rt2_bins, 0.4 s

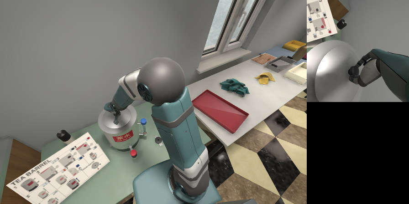R 533 224 364, 25 -21 -94, 65 76 0, 17, tips 17 24 124, 18 67 125, 6 45 62. Base. Camera 13 148 990, 63 -21 -75, -32 -95 0

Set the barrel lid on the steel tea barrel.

0 130 128 132 124 127 133 249 128 128 128 128 128 128 128 128 128 128 128 128
